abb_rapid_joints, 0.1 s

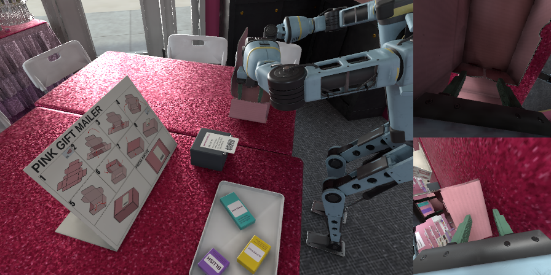R joints 78 43 -65 70 117 -69 3, 543 -203 40, -8 76 -64, 7 -64 -77, 48. L joints 99 29 -85 94 75 -86 -19, 514 120 84, 1 -2 -100, -99 -12 -1, 69. Torso joints 413. Base. Camera 299 1027 669, 31 -69 -66, -91 -41 -1
T_ROB_R: MoveAbsJ [78.2,42.8,-65.2,70.5,116.6,-69.1,2.7], vmax, fine, tool0;
T_ROB_R: g_MoveTo 47.7;
T_ROB_L: MoveAbsJ [99.5,29.2,-85.4,94.0,75.3,-86.4,-18.6], vmax, fine, tool0;
T_ROB_L: g_MoveTo 68.7;
Set_torso [412.6];
Set_base [0.0,0.0,0.0];

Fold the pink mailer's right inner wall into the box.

T_ROB_R: MoveAbsJ [77.6,41.1,-65.6,71.3,115.1,-67.1,4.3], vmax, fine, tool0;
T_ROB_R: g_MoveTo 47.6;
T_ROB_L: MoveAbsJ [98.7,29.0,-85.9,93.0,75.7,-86.2,-19.2], vmax, fine, tool0;
T_ROB_L: g_MoveTo 68.4;
Set_base [0.1,0.2,0.0];
